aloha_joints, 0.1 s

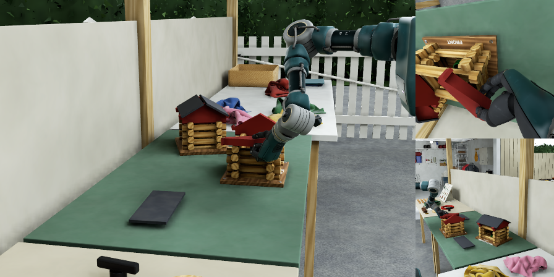R joints 93 33 -135 121 35 -96 -32, 482 -235 138, 72 -69 -1, 0 1 -100, 16, tips 15 30 124, 25 61 126, 6 61 125, -10 40 62, -21 39 56. Torso joints 744. Base. Camera 299 1320 524, 20 -95 -23, -98 -21 -1
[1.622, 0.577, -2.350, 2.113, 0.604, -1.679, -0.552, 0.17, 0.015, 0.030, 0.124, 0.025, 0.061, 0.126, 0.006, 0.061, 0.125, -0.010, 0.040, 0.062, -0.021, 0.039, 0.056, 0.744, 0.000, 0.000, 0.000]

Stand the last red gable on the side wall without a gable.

[1.634, 0.583, -2.346, 2.123, 0.610, -1.683, -0.558, 0.02, 0.017, 0.054, 0.114, 0.022, 0.046, 0.120, 0.006, 0.050, 0.120, -0.010, 0.040, 0.059, -0.021, 0.039, 0.054, 0.744, 0.000, 0.000, 0.000]
